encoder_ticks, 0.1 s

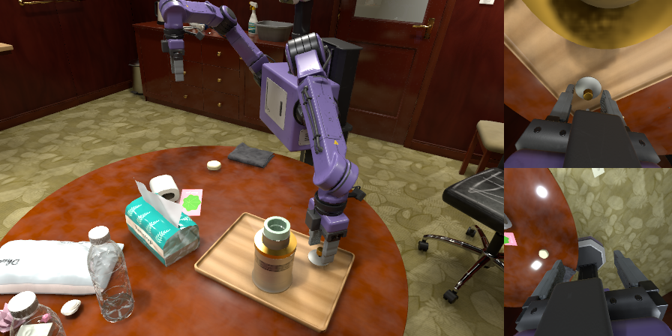R joints 144 23 62 81 97 120 -172, 479 -102 272, 0 0 -100, 0 -100 0, 94. L joints 150 17 -67 101 43 -63 -65, 265 641 45, 0 0 -100, 0 -100 0, 52. Torso joints 537. Base. Camera 629 1133 614, -30 -80 -51, -95 32 4
3685,2309,2755,2966,3150,3411,86,94,3756,2247,1288,3199,2537,1328,1308,52,537,0,0,2048

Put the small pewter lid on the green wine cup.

3685,2309,2755,2966,3150,3411,86,94,3756,2247,1288,3197,2537,1326,1309,12,537,0,0,2048
